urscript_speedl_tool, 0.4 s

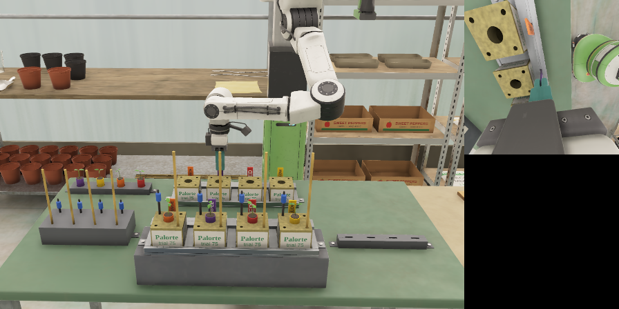R -40 643 1335, 0 100 0, 3 0 100, 2. Base. Camera 738, 0 41 91, 100 0 0

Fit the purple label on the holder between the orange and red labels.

speedl(in_tool([0.000, -0.001, 0.023, 0.00, 0.00, 0.00]), a=5)
rq_move(255)
set_base([0.000, 0.000, 0.000])
